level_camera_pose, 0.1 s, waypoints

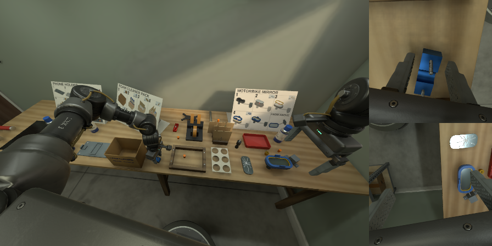R 371 351 208, 0 100 0, -3 0 100, 110. L -165 698 380, 0 100 0, -35 0 -94, 46. Base. Camera 727, 0 71 70, 100 0 0
R593588302500600500497500600110 L459674345500600500465500406046 B500500500

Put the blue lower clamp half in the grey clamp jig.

R593588302500600500496500600110 L459677345500600500465500406047
